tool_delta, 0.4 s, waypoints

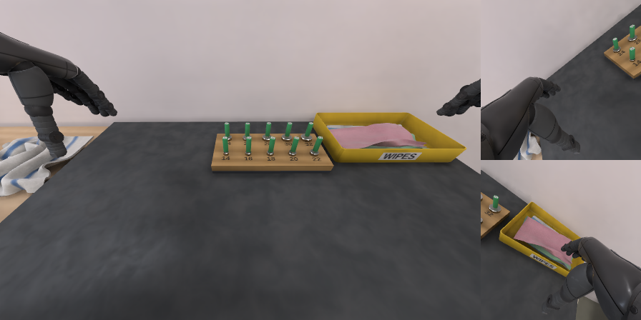R 418 148 249, 0 100 0, 5 0 100, 96, tips 15 -12 123, 21 106 124, 4 106 125, -12 107 122, -27 102 104. L -255 140 233, 0 100 1, -1 1 -100, 96, tips 15 12 123, 21 -106 124, 4 -106 126, -13 -107 122, -28 -104 102. Base. Head 0 22. Camera 306, 0 68 73, 100 0 0

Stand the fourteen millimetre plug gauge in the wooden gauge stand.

R499500500t500500501i500500500m500500500r500500500l499503498 L483506498500500499499t500500500i500499500m500500500r500500500l500500500 B501501500 E500501
